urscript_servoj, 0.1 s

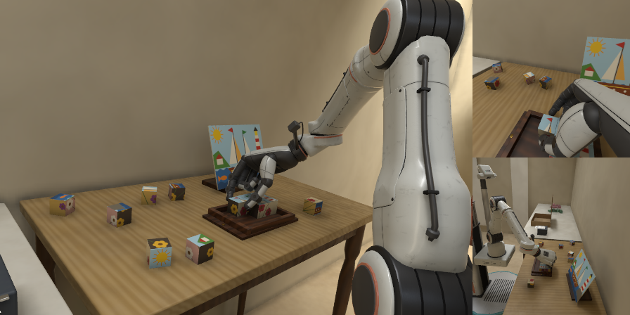R joints 45 17 106 -104 -72 136, 555 -204 49, 0 53 -85, 100 0 0, 29, tips 21 32 176, 22 102 178, 9 61 103, -14 57 91, -30 56 82. Torso joints 335. Base. Camera -23 416 349, 69 -70 -21, -69 -71 11
servoj([0.7818, 0.3048, 1.8447, -1.8176, -1.2627, 2.3696])
rq_move(201)
set_thumb([0.021, 0.032, 0.176])
set_index([0.022, 0.102, 0.178])
set_middle([0.009, 0.061, 0.103])
set_ring([-0.014, 0.057, 0.091])
set_little([-0.030, 0.056, 0.082])
set_torso([0.335])
set_base([0.000, 0.000, 0.0000])

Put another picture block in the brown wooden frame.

rq_move(200)
set_index([0.021, 0.102, 0.178])
set_middle([0.009, 0.062, 0.105])
set_ring([-0.014, 0.057, 0.094])
set_little([-0.030, 0.056, 0.085])
